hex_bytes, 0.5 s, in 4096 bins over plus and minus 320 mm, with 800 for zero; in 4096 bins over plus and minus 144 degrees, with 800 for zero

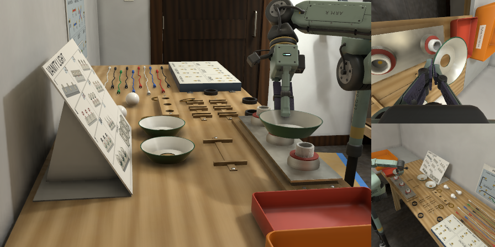R 229 269 922, -4 82 -57, -4 -57 -82, 2. Base. Camera 1253, 0 31 95, 100 -1 0

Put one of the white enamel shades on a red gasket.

8A47AA8418018327B0FFF800800800
